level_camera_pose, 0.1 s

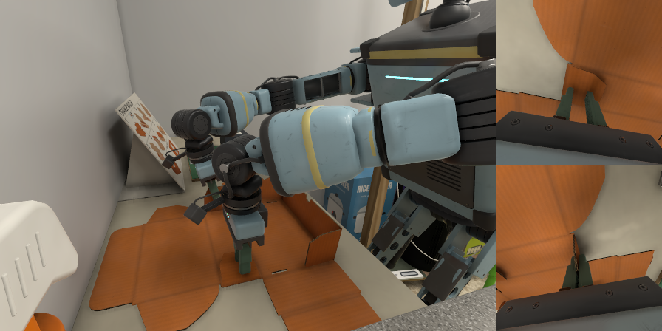R -86 336 599, 22 97 7, -28 0 96, 2. L -14 355 388, 0 100 -1, -29 1 96, 23. Base. Camera 377, 0 38 93, 100 1 0
R478584400522597507472500596002 L497589347500600499471501596023 B500500500

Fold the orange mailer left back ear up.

R478584400522597506472500596000 L497586346500600499471501596024
